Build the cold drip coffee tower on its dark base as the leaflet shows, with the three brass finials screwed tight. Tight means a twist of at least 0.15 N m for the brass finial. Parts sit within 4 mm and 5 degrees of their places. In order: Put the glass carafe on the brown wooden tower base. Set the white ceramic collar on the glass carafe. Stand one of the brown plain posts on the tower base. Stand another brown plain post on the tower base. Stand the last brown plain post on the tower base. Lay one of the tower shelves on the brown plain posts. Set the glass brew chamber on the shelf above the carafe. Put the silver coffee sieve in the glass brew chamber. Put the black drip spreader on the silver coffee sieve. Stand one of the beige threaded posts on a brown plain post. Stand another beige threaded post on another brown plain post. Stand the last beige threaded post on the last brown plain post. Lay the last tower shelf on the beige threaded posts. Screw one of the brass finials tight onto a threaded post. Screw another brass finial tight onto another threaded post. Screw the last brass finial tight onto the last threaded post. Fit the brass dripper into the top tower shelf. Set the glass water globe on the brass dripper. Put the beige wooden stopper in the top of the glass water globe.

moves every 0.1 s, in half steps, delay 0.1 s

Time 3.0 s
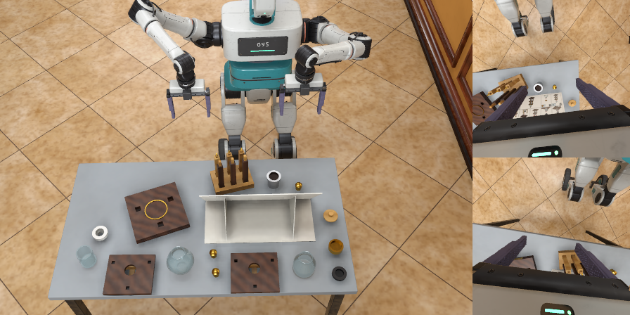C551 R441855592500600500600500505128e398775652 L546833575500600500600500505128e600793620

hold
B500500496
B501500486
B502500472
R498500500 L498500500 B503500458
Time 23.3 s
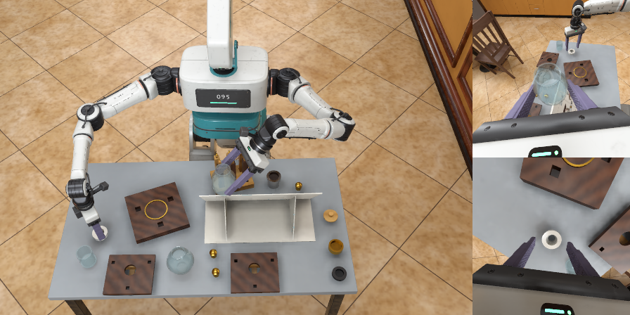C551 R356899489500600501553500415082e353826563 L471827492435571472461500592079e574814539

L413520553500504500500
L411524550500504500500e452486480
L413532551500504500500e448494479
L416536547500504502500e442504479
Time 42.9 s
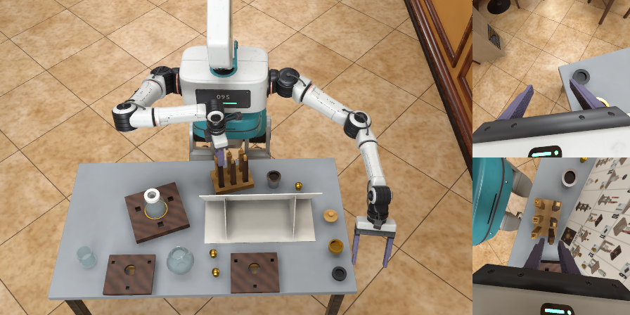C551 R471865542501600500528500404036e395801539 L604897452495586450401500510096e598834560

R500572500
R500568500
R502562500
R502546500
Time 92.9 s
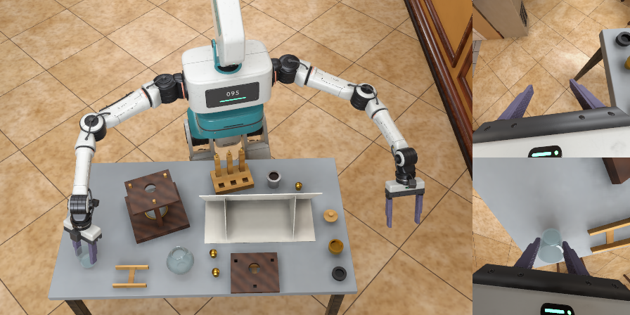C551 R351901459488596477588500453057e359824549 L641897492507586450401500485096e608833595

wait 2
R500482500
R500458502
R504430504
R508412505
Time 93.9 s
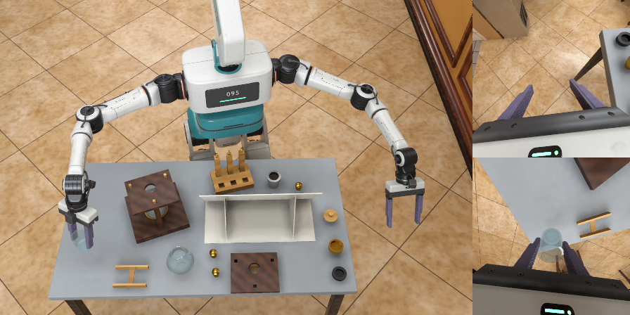C551 R354874462488596476588500453057e357817552 L641897492507586450401500485096e608833595

R532426529
R537434533e492482517
R544442542e493480515
R554448549
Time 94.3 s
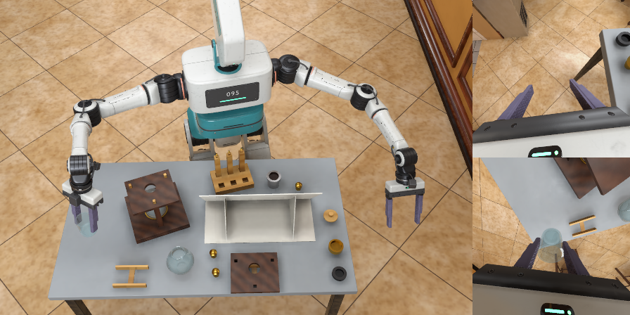C551 R363856471488596476588500453057e355812557 L641897492507586450401500485096e608834595

R562456554
R565464560
R571474564
R574482567
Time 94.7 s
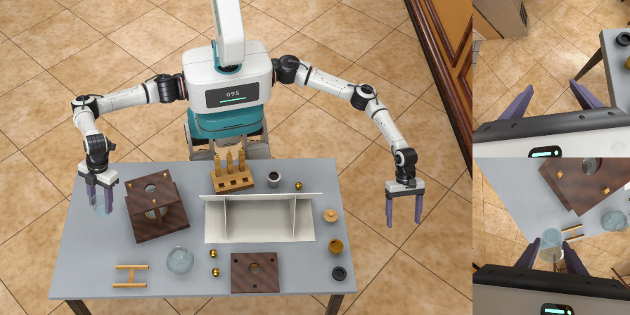C551 R375848482487596476588500453057e353812560 L641897492507586450401500485096e608834595

R576486569
R578490569
R580494569
R580500569
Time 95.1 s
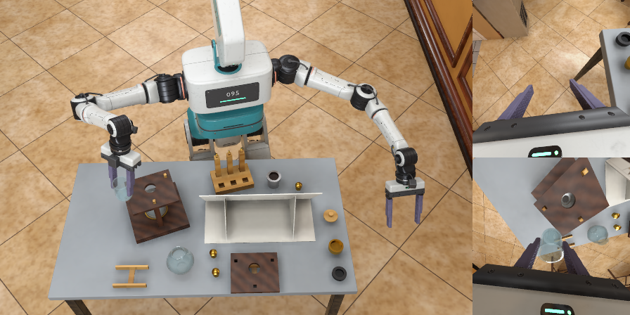C551 R391845497487596476588500453057e352812562 L641897492507586450401500485096e608834595

R573506565e505488494
R561514556e507486495
R543520538
R524522520
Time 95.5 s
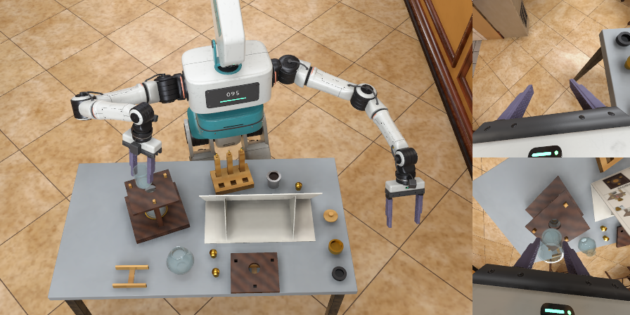C551 R406847511487596476588500453057e353809561 L641897492507586450401500485096e609834595

R511516507
R504506502
hold
hold
hold
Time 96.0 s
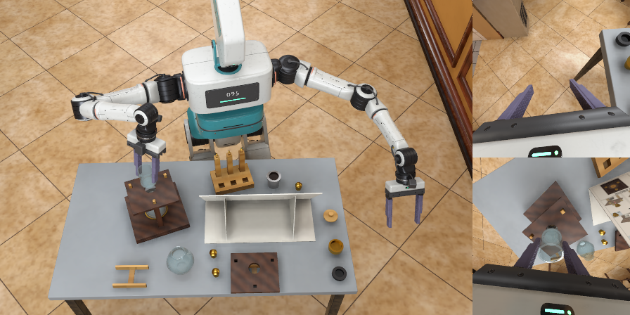C551 R408849512488596477588500453057e353810560 L641897492507586450401500485096e609834595

R500502500
R500504500
R500506500
R498506500502500498500
R498508500
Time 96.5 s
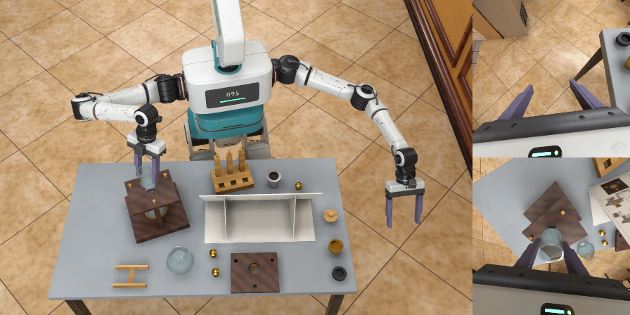C551 R408851512488597477588500453057e353810561 L641897492507586450401500485096e609834595

R500508500
R500510500
R500510500
R500510500
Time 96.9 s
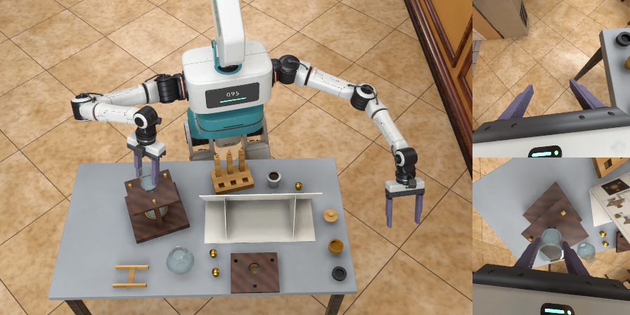C551 R407853512489597478588500453057e352811561 L641897492507586450401500485096e609834595

R500510500
R500510500
R500510502
R500510500
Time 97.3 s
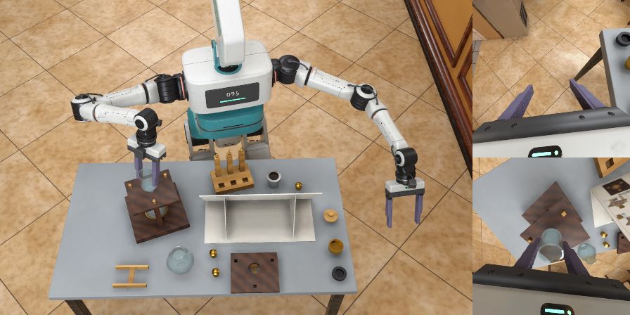C551 R407855512489597478588500453057e352812561 L641897492507586450401500485096e609834595

R500510500
R502510500
R502510500
R500510500
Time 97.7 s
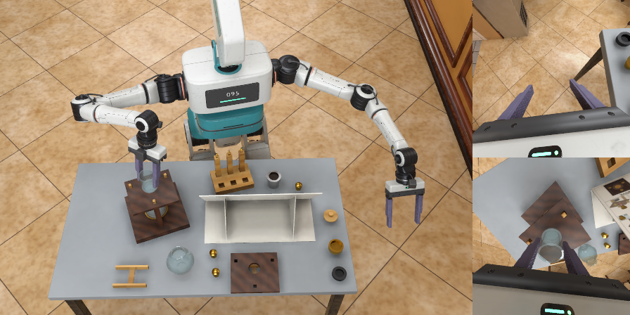C551 R408857512489597478588500453057e352813562 L641897492507586450401500485096e609834595

R500510500
R500510500
R500508500
R500506500
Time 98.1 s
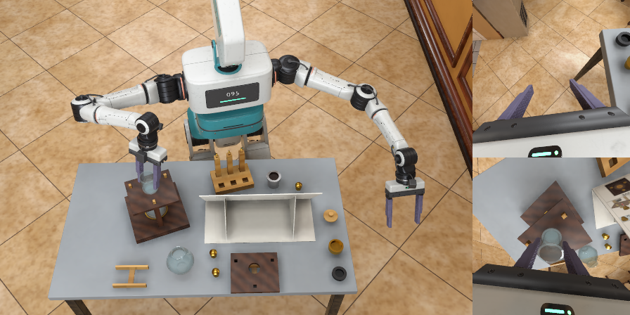C551 R408860512488597477588500453057e352813562 L641897492507586450401500485096e609834595

hold
hold
R500500500500500500500
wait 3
R500500500500500500517
hold
hold
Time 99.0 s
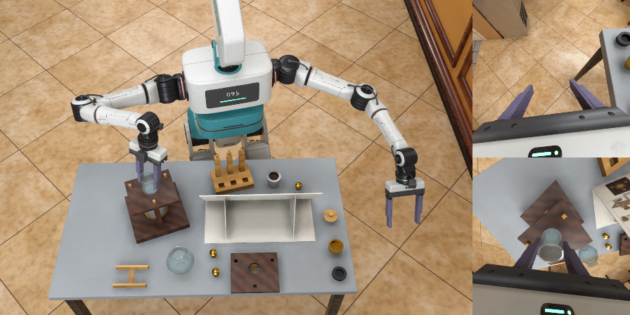C551 R408860512488597477588500453057e352813562 L641897492507586450401500485096e609834595

hold
hold
hold
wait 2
R500482500
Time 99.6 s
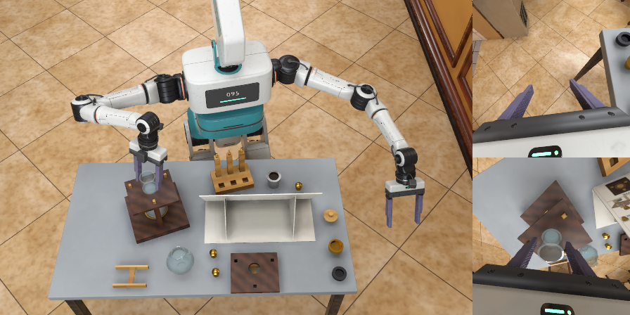C551 R408860512488597477588500453074e352813562 L641897492507586450401500485096e609834595

R500460500
R500438500
R502426502
R510434505502500498500
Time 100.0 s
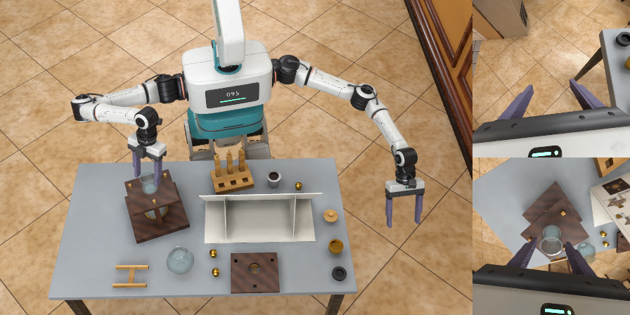C551 R408851512488597477588500453074e353811561 L641897492507586450401500485096e609834595

R521450508504500498506
R541466512
R563478518502500498500e532454475
R578494523504500498500e538446475
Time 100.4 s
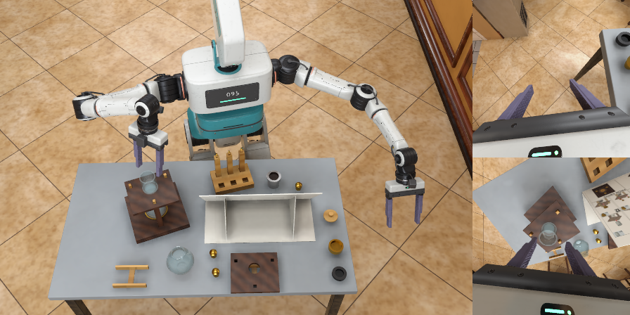C551 R415839514489597479588499453074e359801554 L641897492507586450401500485096e609834595

R590508526506500499500e547452466
R598522529506498497500
R600530531507498495500
R600534531505500494500
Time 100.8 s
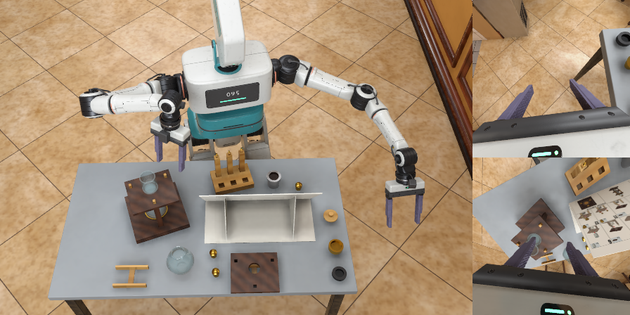C551 R432841519490598482588500453080e368794548 L641897492507586450401500485096e609834595

R602536529504500496500e574476456
R602540529506500497500e578476461
R598542529507500495500
R598544529507500495500
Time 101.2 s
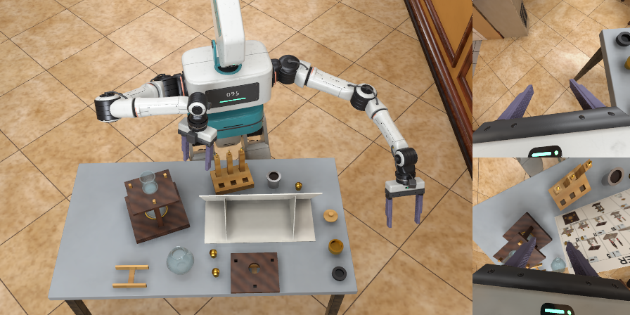C551 R454849526491599486588501453080e385788538 L641897492507586450401500485096e609834595

R598544529507500495500
R598546529505500494500
R598546529505498494500
R598548529507498495500
